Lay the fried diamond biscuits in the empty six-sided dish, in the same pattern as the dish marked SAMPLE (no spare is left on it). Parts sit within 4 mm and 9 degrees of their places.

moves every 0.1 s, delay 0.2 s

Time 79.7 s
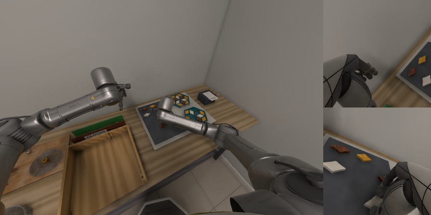C544 R509649386500600498495502600011t516531622i518570624m507547574r489544566e586613317 L445605373500600500517500402104t509510633i525388635m506387635r489387631e381578296

R549496497498491500500e546483489
R550498497497491500500
R549499497497491500500
R549500497497492499500
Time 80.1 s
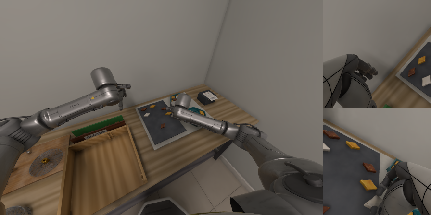C544 R529648385501600495481506598011t516531622i518570624m507547574r489544565e606607311 L445605373500600500517500402104t509510633i525388635m506387635r489387631e380578296

R549502496498492499500
R547503496498491499500
R542505497498491499500
R534506498498492500500
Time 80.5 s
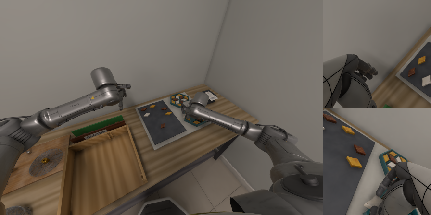C544 R550649384503600492468509594011t516531622i518570624m507547574r489544565e622600303 L445605373500600500517500402104t509510633i525388635m506387635r489387631e380578296

R522506499498494500500
R513506498499496499500
R505504498499498499500
hold
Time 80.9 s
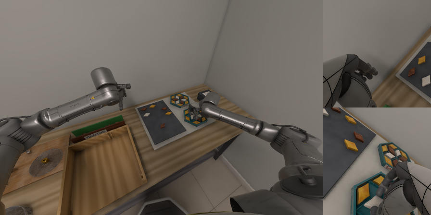C544 R561652384505599489460511591011t516531622i518570624m507547574r489544565e628595299 L445605373500600500517500402104t509510633i525388635m506387635r489387631e380578296

hold
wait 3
R498498499
hold
hold
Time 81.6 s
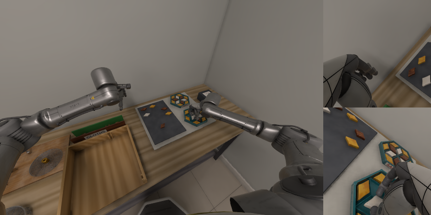C544 R561652383505599489459512590011t516531622i518570624m507547574r489544565e628595299 L445605373500600500517500402104t509510633i525388635m506387635r489387631e380578296

R499499499
hold
R499500499
R500504499500499500500
R500509498t500503499i500497499m500501499
R500509498t500501500i500499500m500500499
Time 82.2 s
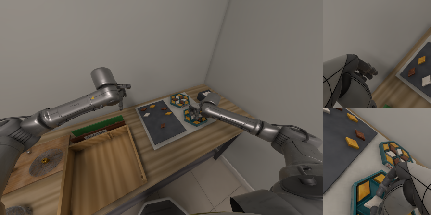C544 R561653384505599489459512590011t516531622i518570624m507547574r489544565e627595300 L445605373500600500517500402104t509510633i525388635m506387635r489387631e380578296

R500506499t500499500i500501500m500499500
Rm500499501
Rt500498500i500502500
R499494499t499496500i499504500m500500503r500499503
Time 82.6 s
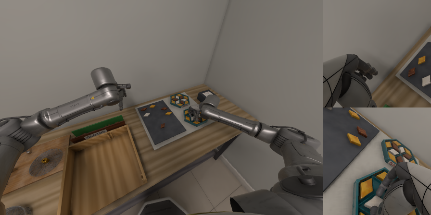C544 R561656383505599489458512590012t516531622i518571624m507546573r489544565e627597299 L445605373500600500517500402104t509510633i525388635m506387635r489387631e380578296

R498489499501499500500t499495500i499505500m500501505r500499504
R492485501501496500500m500501505r500499505
R483484504502493501500r500500503
R469486508502491501500
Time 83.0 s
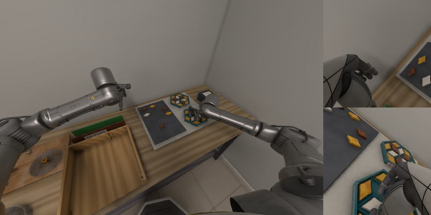C544 R560653384505599490456512589019t516526622i517576624m507547578r489543569e627595300 L445605373500600500517500402104t509510633i525388635m506387635r489387631e380578296

R458490511503490501500m500500501r500500501
R451494513503490502500e471505527
R449497514503489502500
R448500513503489502500
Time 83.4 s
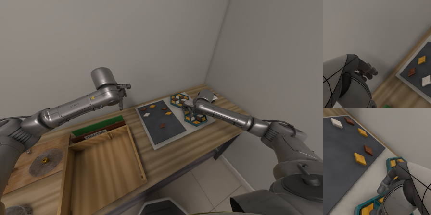C544 R544649389504600494444507582020t515525622i517576624m507547580r489543571e619596309 L445605373500600500517500402104t509510633i525388635m506387635r489387631e380578296

R449503513503489502500
R455505511503490503500
R464507509502491503500
R477508506502492502500
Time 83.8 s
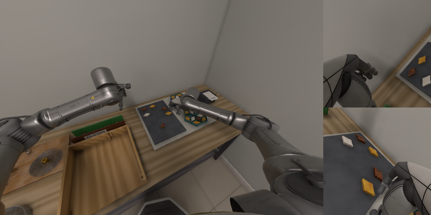C544 R523650395502600498431503572020t515525622i517576624m507547580r489543571e604599318 L445605373500600500517500402104t509510633i525388635m506387635r489387631e380578296

R487507503502494501500
R495504500502497501500
R499501499
hold
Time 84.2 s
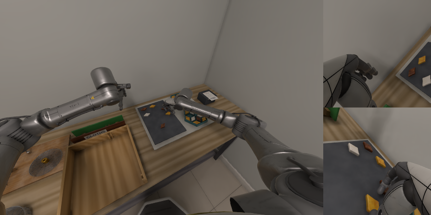C544 R515653397500600500425500566020t515525622i517576624m507547580r489543571e599600320 L445605373500600500517500402104t509510633i525388635m506387635r489387631e380578295

hold
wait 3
R501499498
hold
hold
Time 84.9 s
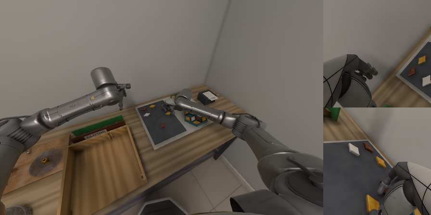C544 R516654397500600501425500566020t515525622i517576624m507547580r489543571e599600320 L445605373500600500517500402104t509510633i525388635m506387635r489387631e380578296

hold
R500505499
R500510499t500502500i500498500
R500509499t501505500i501495500
R500505499i501495500
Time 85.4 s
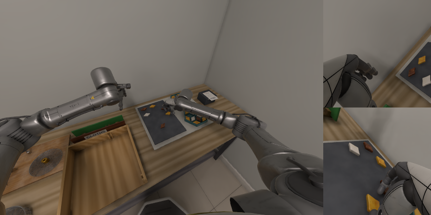C544 R516655397500600501425500566020t516525622i517576624m507547580r489543571e599601320 L445605373500600500517500402104t509510633i525388635m506387635r489387631e380578296

R500501499t501505500i501495500
Rt501505500i501495500
Rt500501499i500498499
R500498499t500503499i500497498m500500497r500501498
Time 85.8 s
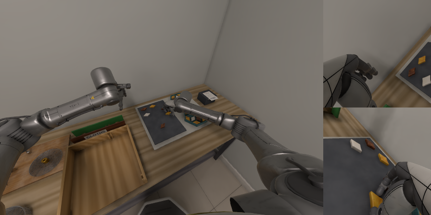C544 R516657397500600501425500566013t516530622i518571624m507547580r489543571e599602319 L445605373500600500517500402104t509510633i525388635m506387635r489387631e380578296

R500494499499500500500r500500497
R501489499t500504499i500497499m500500496r500500497
R507484500501503501500t500504499m500500497r500500497
R515483502502506502500t500504499m500500497r500500497
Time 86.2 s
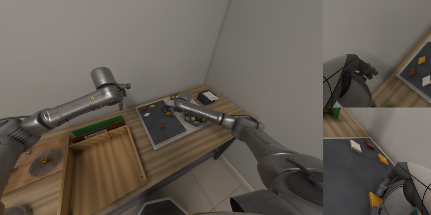C544 R516656397500600500425500566012t516531622i518570623m507547577r489544569e599601320 L445605373500600500517500402104t509510633i525388635m506387635r489387631e380578296

R527485504502507502500t500504499m500500497r500501497
R538487506503508503500
R544490508503509503500
R547494509503510503500
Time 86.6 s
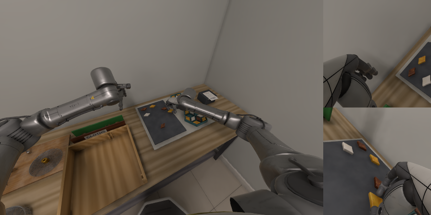C544 R524650399497600503431496572012t516531622i518570623m507547573r489544565e607599316 L445605373500600500517500402104t509510633i525388635m506387635r489387631e380578296

R548497509503510502500
R549499508503509502500
R549501508504509502500
R547503508504509502500
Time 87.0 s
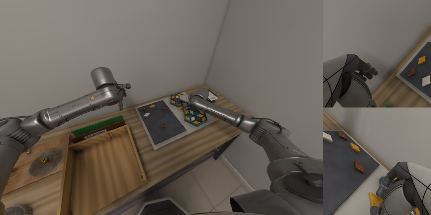C544 R544647403494600508442490581012t516531622i518570623m507547573r489545565e618598308 L445605373500600500517500402104t509510633i525388635m506387635r489387631e380578296

R541505507503509502500
R533506506503509501500
R521507503503507501500
R512507501503505500500
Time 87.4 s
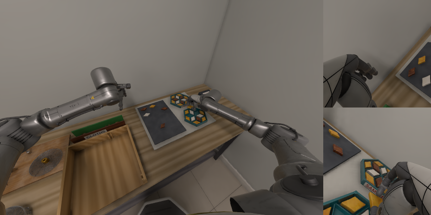C544 R563649407492599513453485587012t516531622i518570623m507547573r489545565e623599301 L445605373500600500517500402104t509510633i525388635m506387635r489387631e380578296

R505504500502503500500
hold
hold
hold
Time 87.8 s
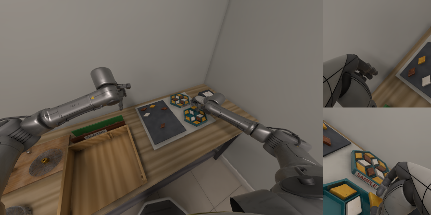C544 R568652408492598517459481590012t516531622i518570623m507547573r489545565e624601299 L445605373500600500517500402104t509510633i525388635m506387635r489387631e380578296

hold
hold
R498498499
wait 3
R499504498
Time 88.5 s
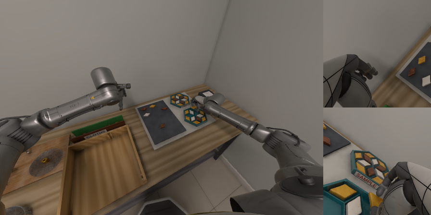C544 R568652408492598517459482590012t516531622i518570623m507547573r489545565e623602299 L445605373500600500517500402104t509510633i525388635m506387635r489387631e380578296

R499509498t500503499
R499509498t500501500i500499500
R499505499t500499500i500501500
R499502499
Rt500498500i500502500
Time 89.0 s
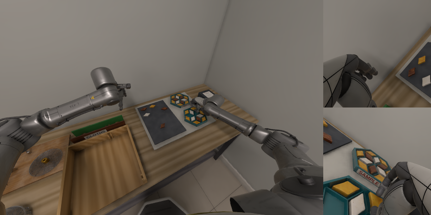C544 R568655408492598517459482590012t516531622i518570623m507547573r489545565e622603299 L445605373500600500517500402104t509510633i525388635m506387635r489387631e380578296

R500494499t499495500i499505500m500500503r500499503e501494504
R498488499m500500505r500499505
R491484500499498499500m500500506r500499505
R481485500497496499500i500501500
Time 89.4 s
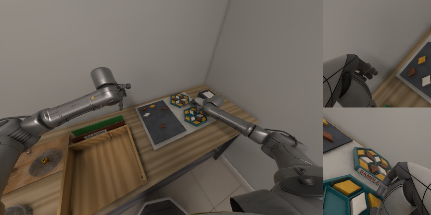C544 R568655408492598517459481589017t516527622i517574623m507547574r489544566e623602299 L445605373500600500517500402104t509510633i525388635m506387635r489387631e380578296

R467487501497495498500r500500502
R455490501497495498500m499500501
R447493501497494498500
R445496502496494498500m500500501
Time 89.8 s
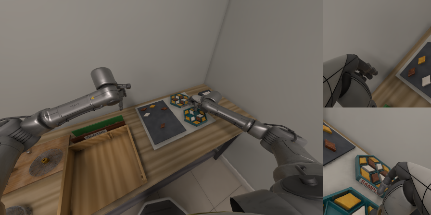C544 R557650409493599513454485588020t516525622i517576623m507547579r489543571e618600306 L445605373500600500517500402104t509510633i525388635m506387635r489387631e380578296

R444498502496494498500
R444499502497494498500
R444501501497494498500
R446503501497494498500
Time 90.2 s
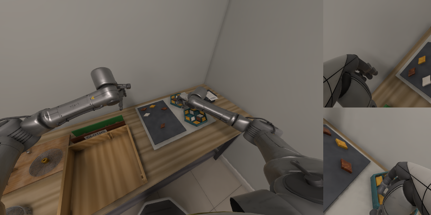C544 R534649410495600507446492584020t516525622i517576623m507547580r489543571e604601317 L445605373500600500517500402104t509510633i525388635m506387635r489387631e380578296

R452505501498494498500
R461506501498495498500
R474507500498496498500
R486507499499497499500
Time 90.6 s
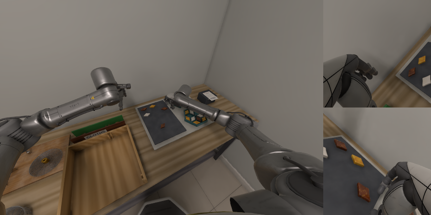C544 R513651410498600502439497579020t516525622i517576623m507547580r489543571e588601325 L445605373500600500517500402104t509510633i525388635m506387635r489387631e380578295

R495504499
R499501499500499500500
hold
hold
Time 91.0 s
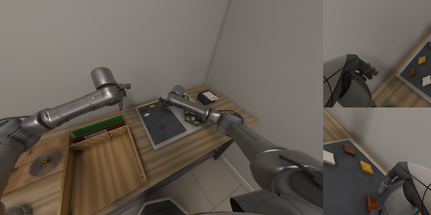C544 R507654411500600500436500577020t516525622i517576623m507547580r489543571e584601326 L445605373500600500517500402104t509510633i525388635m506387635r489387631e380578295

hold
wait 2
R502499499
hold
hold
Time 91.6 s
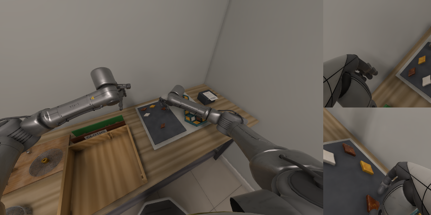C544 R508654411500600500436500577020t516525622i517576623m507547580r489543571e584601326 L445605373500600500517500402104t509510633i525388635m506387635r489387631e380578295

hold
R500505498
R500509498t500502500i500498500
R500509499t501505500i501495500
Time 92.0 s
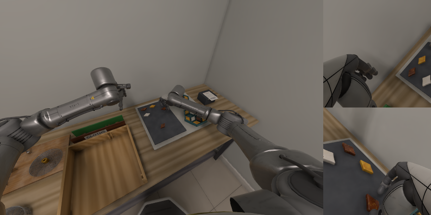C544 R508655411500600500436500577020t516525622i517576623m507547580r489543571e584602326 L445605373500600500517500402104t509510633i525388635m506387635r489387631e380578295

R500504499
R500501499t501505500i501495500
Rt501505500i500495500
Rt500501500i500499500
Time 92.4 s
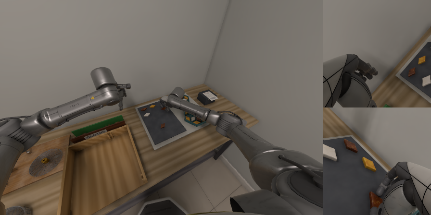C544 R508658411500600500436500577013t516530622i518571624m507547580r489543571e583603325 L445605373500600500517500402104t509510633i525388635m506387635r489387631e380578295

Rt500503499i500497498m500500498r500500498
R501495499m500500496r500500497
R502489498t500504499i500496499r500500497
R506484497500502500500t500504499m500500497r500500497
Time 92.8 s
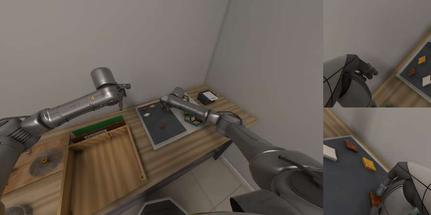C544 R508657411500600500436500577012t516531622i518570623m507547578r489543569e583603326 L445605373500600500517500402104t509510633i525388635m506387635r489387631e380578295

R513482494500504500500t500504499m500500497r500500497
R525484489500505500500t500504499m500500497r500501498e524495494
R536488485500505500500
R543492483500506500500
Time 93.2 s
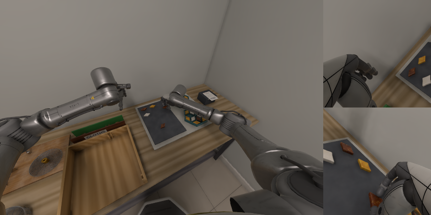C544 R514650408500600500439500580011t516531622i518570624m507547574r489544566e590601324 L445605373500600500517500402104t509510633i525388635m506387635r489387631e381578295

R545494482499506500500
R546497482499506500500
R546500482499506500500
R546502482500506500500
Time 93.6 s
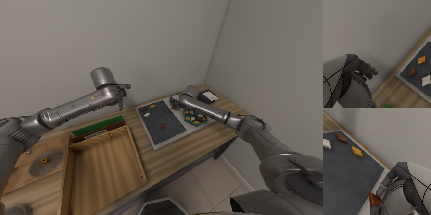C544 R532648401500600500447500585011t516531622i518570624m507547573r489544566e607601315 L445605373500600500517500402104t509510633i525388635m506387635r489387631e380578295

R544504482500506500500t500504499r500500499
R539505484499505500500
R531507487499505500500
R521508491500504499500
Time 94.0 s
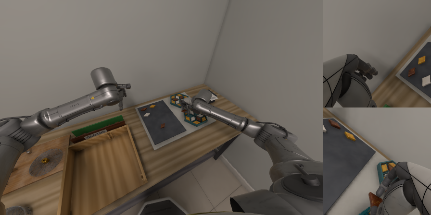C544 R551650394499600500454500589011t516531622i518570624m507547573r489544565e620600304 L445605373500600500517500402104t509510633i525388635m506387635r489387631e380578296

R511507495500503499500
R504504497
hold
hold
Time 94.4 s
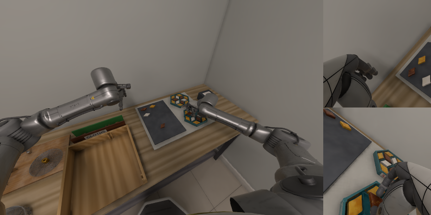C544 R557653392500600500458500591011t516531622i518570624m507547573r490544565e623601300 L445605373500600500517500402104t509510633i525388635m506387635r489387631e380578296

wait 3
R498498499
Rt500504499
Rt500504499
Rt499504499i501496498
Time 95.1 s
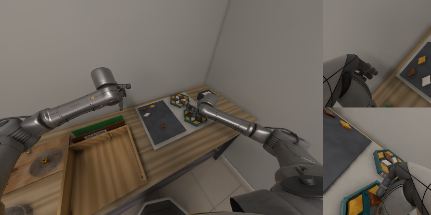C544 R557653392500600500458500591011t516531622i518570624m507547573r490544565e623601300 L445605373500600500517500402104t509510633i525388635m506387635r489387631e380578296

Rt499504499
R500499499t499504499
R500502499500501500500t499504499
R499505498t499503499i500497499
R499506498t500501500i500499500
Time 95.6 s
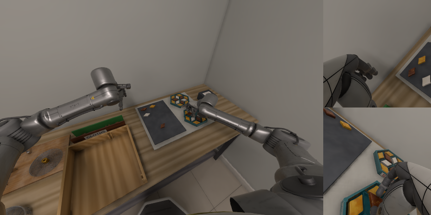C544 R557653392500600500458500591011t516531622i518570623m507547573r490544565e623601300 L445605373500600500517500402104t509510633i525388635m506387635r489387631e380578296

R500505499t500499500i500501500
hold
Rt500498500i500502500
R499494499t499496500i499504500m500500503r500499503
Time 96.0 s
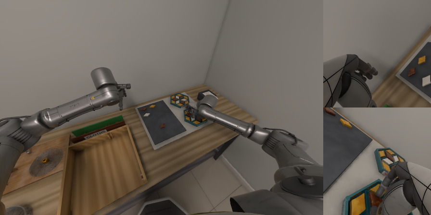C544 R557656392500600500459500591012t516530622i518570623m507547573r490544565e623602300 L445605373500600500517500402104t509510633i525388635m506387635r489387631e380578296

R498489498t499495500i499505500m500500505r500499505
R492485495m500500505r500499505e500494505
R484485491m500500504r500500503e497497506
R471487486r500500502e491504507
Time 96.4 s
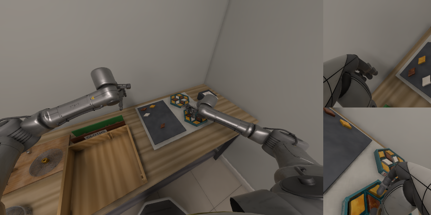C544 R556653392500600500459500591019t516526622i517575623m507547577r490543569e623601300 L445605373500600500517500402104t509510633i525388635m506387635r489387631e380578296

R460491481
R454495478500499500500
R452497477
R451499477
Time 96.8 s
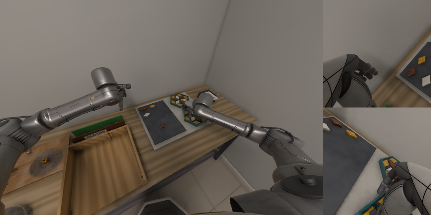C544 R543649385500600500459500591020t515525622i517576624m507547580r490543571e618605303 L445605373500600500517500402104t509510633i525388635m506387635r489387631e380578296

R451500477
R451502476500499500500
R452505477
R458507479
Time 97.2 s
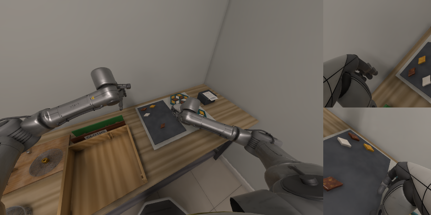C544 R522649376500600500458500591020t515525622i517576624m507547580r490543571e605613306 L445605373500600500517500402104t509510633i525388635m506387635r489387631e380578296

R466507483500499500500e475511505
R478507489
R488507493
R495505496
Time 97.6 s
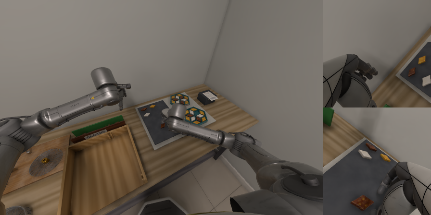C544 R506652368500600500457500590020t515525622i517576624m507547580r490543571e595618308 L445605373500600500517500402104t509510633i525388635m506387635r489387631e381578296

hold
hold
hold
hold
